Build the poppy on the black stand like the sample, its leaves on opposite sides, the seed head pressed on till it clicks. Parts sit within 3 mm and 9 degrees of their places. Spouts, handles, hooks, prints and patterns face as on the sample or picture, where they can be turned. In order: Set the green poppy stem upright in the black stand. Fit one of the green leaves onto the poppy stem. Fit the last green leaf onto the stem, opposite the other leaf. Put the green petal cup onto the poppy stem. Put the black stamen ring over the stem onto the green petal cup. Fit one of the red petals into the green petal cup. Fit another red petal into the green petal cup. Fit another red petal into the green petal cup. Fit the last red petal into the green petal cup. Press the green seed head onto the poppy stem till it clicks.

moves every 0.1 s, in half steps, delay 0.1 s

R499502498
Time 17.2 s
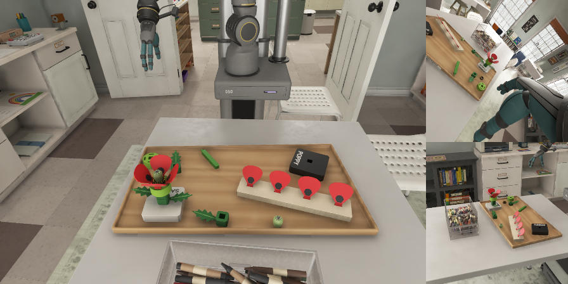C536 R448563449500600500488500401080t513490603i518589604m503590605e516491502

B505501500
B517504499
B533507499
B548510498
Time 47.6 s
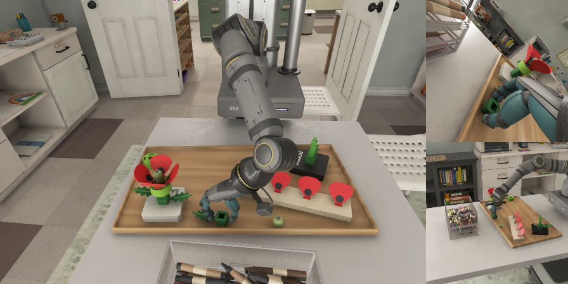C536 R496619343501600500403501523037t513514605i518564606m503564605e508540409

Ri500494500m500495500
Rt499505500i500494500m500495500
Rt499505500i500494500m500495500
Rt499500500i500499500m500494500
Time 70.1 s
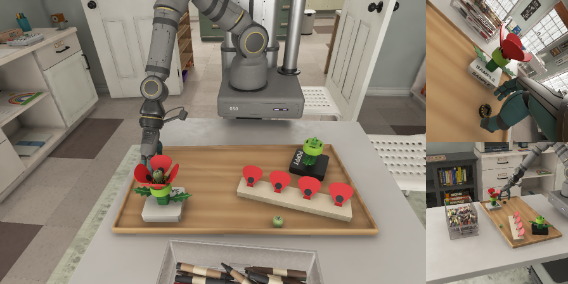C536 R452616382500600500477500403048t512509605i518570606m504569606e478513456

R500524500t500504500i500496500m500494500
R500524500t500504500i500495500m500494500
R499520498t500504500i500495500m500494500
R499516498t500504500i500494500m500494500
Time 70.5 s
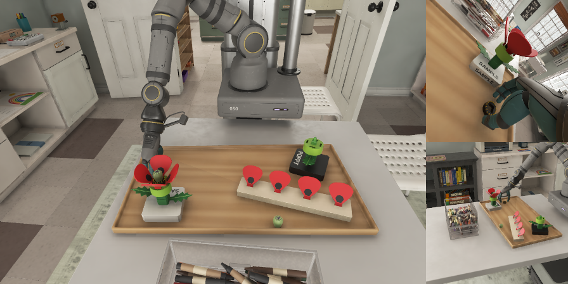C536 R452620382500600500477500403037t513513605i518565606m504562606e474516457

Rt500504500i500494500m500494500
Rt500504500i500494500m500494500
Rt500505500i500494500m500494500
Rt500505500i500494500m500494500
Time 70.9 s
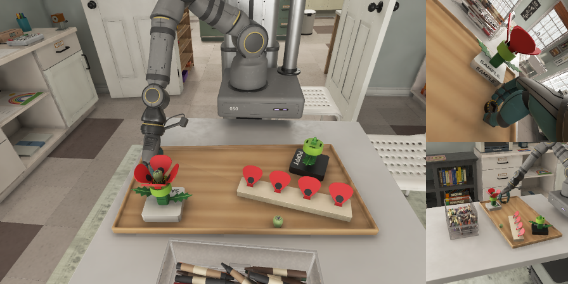C536 R452621382500600500477500403026t513518605i518558606m504555606e473518457

Rt500500499i500494500m500499499
Rt500499500i500494500
Rt500504499i500498499m500497498
Rt501511498i499496498m500495498
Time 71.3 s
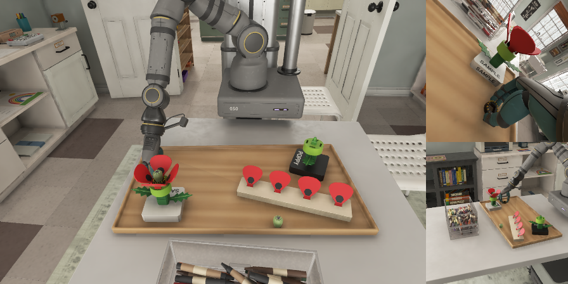C536 R452621382500600500477500403023t513517605i518553606m504553605e473518457

Rt501515497i499495498m500494499
R501504502t501513498m500495499
hold
hold
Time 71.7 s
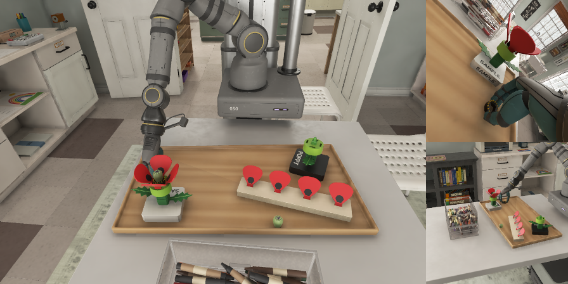C536 R452621382500600500477500403021t513519604i518553606m503552606e473518457

Rt500511498i500493498
hold
hold
R502496499500496500500
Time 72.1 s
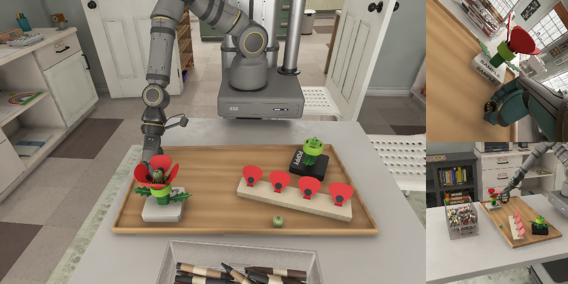C536 R452621382500600500477499403021t513519605i518553606m503552606e473518457

R506484500500492500500
R522468500500478500500
R539456502500464500500e537456501
R562452504502448499500e540454504
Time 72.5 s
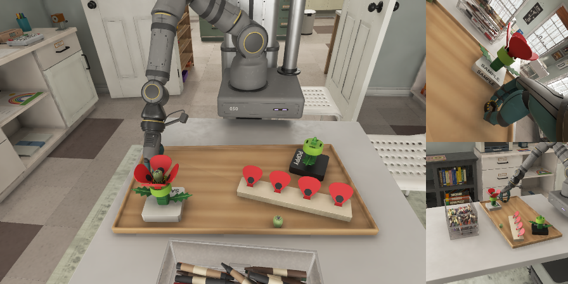C536 R454618382500600499484499401021t513519605i518553606m503552606e474516458

R579452505500436500500e539458506
R590458505500430500500t500513497i499493498m501493498e533466508
R595464508500430500500t500515496i499492497m501493497e530470505
R597468505502430499500
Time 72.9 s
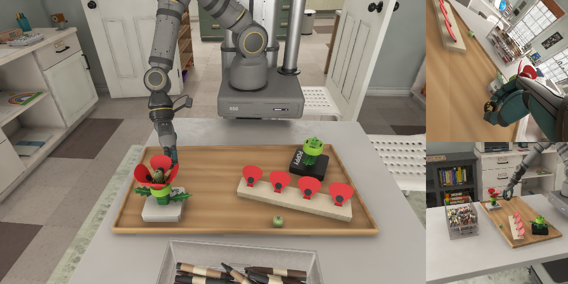C536 R467610383499600499520499402021t513519605i518553605m503552606e480509459

R597470505502430499500
R597470505502428499500t501515496m500493497
R599472506500428500500
R599474506500430500500
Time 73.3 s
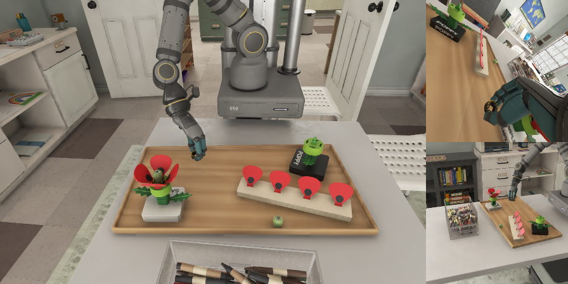C536 R483604384499600500558500419020t513519605i518553605m504552606e484506458

R599476506499430498500
R599476506501430497500
R599476506502430499500t500514497i500493498
R599478506502430499500t500512497i500494498
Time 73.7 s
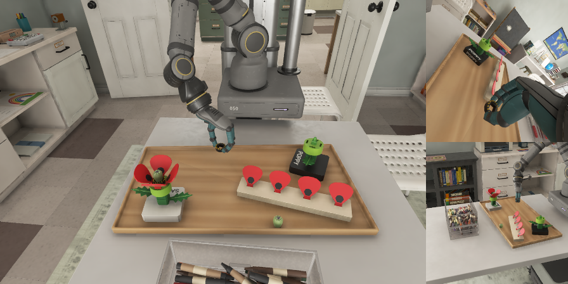C536 R500599385500600499586500449020t513519604i518553605m503552606e487504455

R598480504500430500500t500511498i500495499m500494498
R599482506499430498500
R601482505500430500500
R601482505502430499500
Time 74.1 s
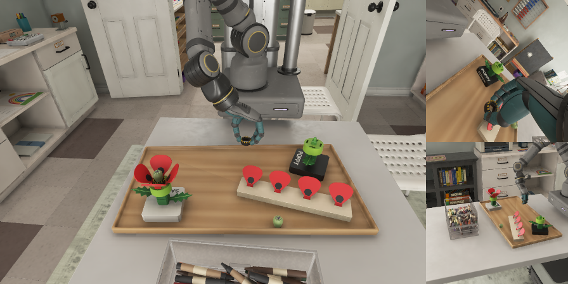C536 R517595386500600499599500489021t513519605i518553605m503552606e490504450

R601484505502430499500
R601484505501430497500
R601486505499430498500
R601490505500430500500
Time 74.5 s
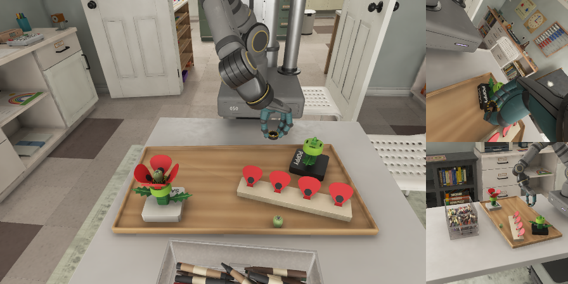C536 R535592387500600500595500530021t513519605i518553605m503552606e493506442

R601492505500430500500
R597500507500432500500t500513497i499494498m501493497
R590506505499436498500t500514497i499493498
R571512504499450498500t500516496i500492497m501492496
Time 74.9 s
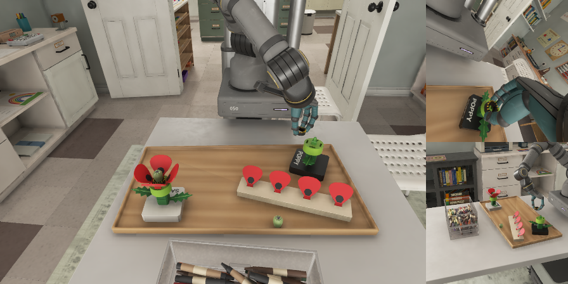C536 R552591388500600500575500566021t513519605i518553605m503552606e499510431

R548514502500464500500
R524512501
R509508501500492500500i499493498
R500504500
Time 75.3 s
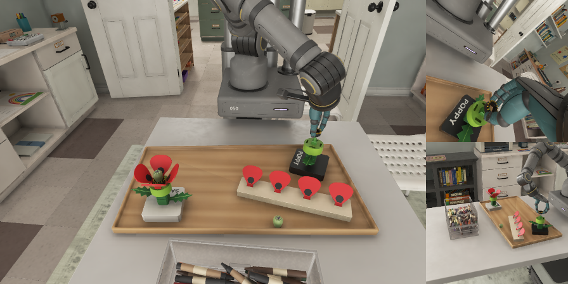C536 R560592388500600500560500580020t512519605i519552605m504551605e504515423

hold
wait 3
R497500499
hold
hold
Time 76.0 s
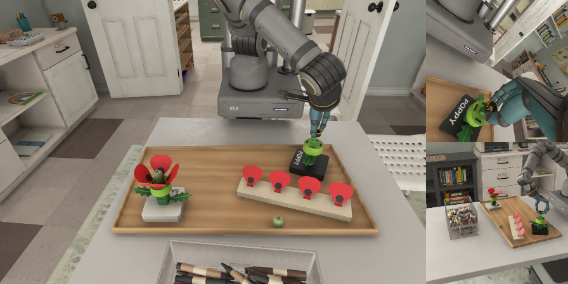C536 R560592388500600500560500580020t512519605i518552605m504552605e505515423

hold
R500506500499500498500t501515496
R501510502
R501516502500500494500
R501522504500500494500
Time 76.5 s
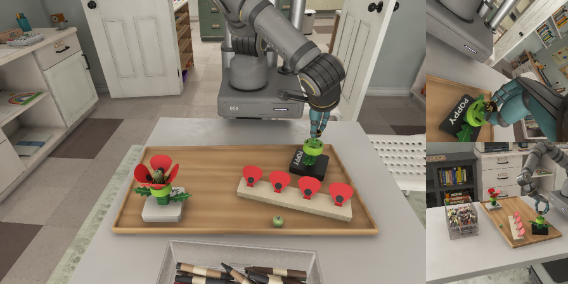C536 R560593389501600500560500580020t513519605i518552605m504552605e504515423

R501524502500500494500
R501526502
R498526501499498498500
R498526501
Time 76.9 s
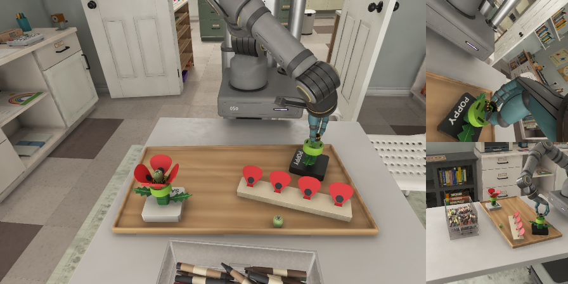C536 R561597389504600500560498580020t513519604i518552605m504552605e503517422

R498522501499496498500
R500518500500496500500
hold
R500506500500498500500
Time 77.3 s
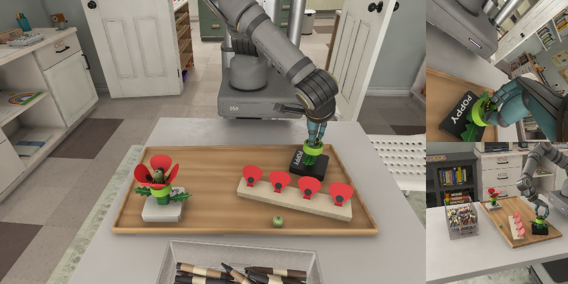C536 R560600389505600500558498581020t513519604i518552605m504551605e503518421

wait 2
Rt501512498i500495499m500494498
R497502499t500504499i500498499m500498499
Rt500499500i500501500m500501500
R497500499t500499500i500501500m500501500
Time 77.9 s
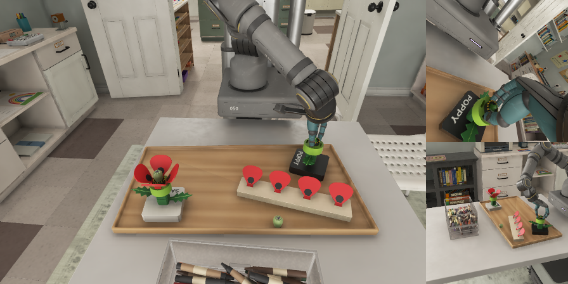C536 R560600389505600499558498582022t513518605i518553605m504552605e503519421

R498490501t500498500i500502500m500502500
R496476500497498503500t500498500i500502500m500502500
R484456491490494508500t500495500i500507500m500507500
R467444481480488514500t500495500i500509500m500510500
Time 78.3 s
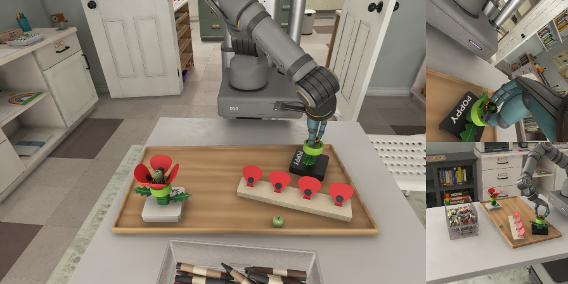C536 R560598389504600499557499582026t513516605i518555605m504554606e503518421

R443456464471484520500t500498500
R423482453465482525500t500501500
R412522445461480526500t500502500
R411552443458478525500t500502500
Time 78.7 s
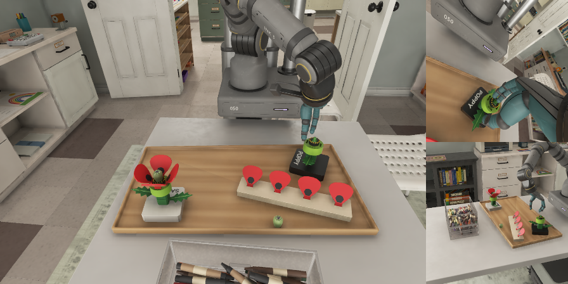C536 R550591382493598482549519585038t513513605i518563605m504564606e504511427

R423578446458478523500
R439588453459480521500
R459582467466484518500
R475564480475488512500
